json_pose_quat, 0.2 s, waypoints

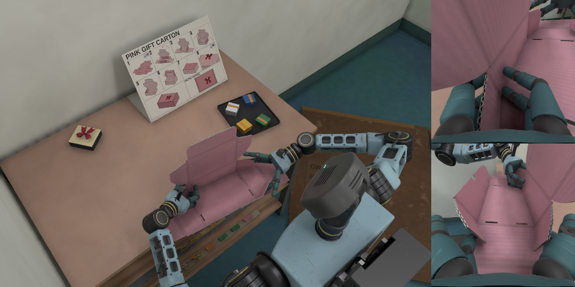R 402 -124 845, 17 93 -34, 98 -14 10, 112, tips 18 -94 113, 19 94 113, -19 83 123, -19 -55 135. L 516 88 828, 31 -86 -41, -95 -26 -18, 1, tips 19 7 127, 19 -10 128, -19 -11 128, -19 5 125. Base. Camera -102 502 2072, 46 -39 -79, -63 -78 2
{"right": {"position": [0.402, -0.124, 0.845], "rotation": [0.344, -0.599, -0.558, -0.460], "gripper": 0.112, "thumb": [0.018, -0.094, 0.113], "index": [0.019, 0.094, 0.113], "middle": [-0.019, 0.083, 0.123], "ring": [-0.019, -0.055, 0.135]}, "left": {"position": [0.516, 0.088, 0.828], "rotation": [0.268, 0.637, -0.546, 0.473], "gripper": 0.001, "thumb": [0.019, 0.007, 0.127], "index": [0.019, -0.010, 0.128], "middle": [-0.019, -0.011, 0.128], "ring": [-0.019, 0.005, 0.125]}, "base": [0.000, 0.000, 0.000]}

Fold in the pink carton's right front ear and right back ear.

{"right": {"position": [0.404, -0.123, 0.843], "rotation": [0.344, -0.600, -0.557, -0.460], "thumb": [0.018, -0.093, 0.113], "middle": [-0.018, 0.082, 0.123], "ring": [-0.017, -0.052, 0.136]}, "left": {"position": [0.516, 0.088, 0.818], "rotation": [0.268, 0.640, -0.545, 0.470], "gripper": 0.000, "thumb": [0.019, 0.006, 0.127], "index": [0.019, -0.004, 0.125], "middle": [-0.019, -0.005, 0.126], "ring": [-0.019, 0.002, 0.125]}}
